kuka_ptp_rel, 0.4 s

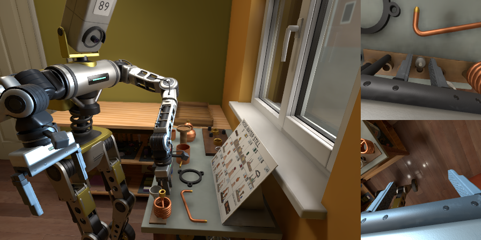R joints 135 102 -123 128 -95 93 -152, 324 -400 262, 20 0 -98, 0 -100 0, 110. L joints 81 -4 -119 73 79 -62 97, 436 -52 33, 15 4 -99, 22 -98 -1, 35. Torso joints 465. Base. Camera 695 -657 579, -31 88 -36, 94 34 2

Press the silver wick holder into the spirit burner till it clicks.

L: PTP_REL {A1 0.76, A2 0.40, A3 0.48, A4 0.93, A5 0.31, A6 -0.58, A7 0.10}
L: GRIP(0.0)
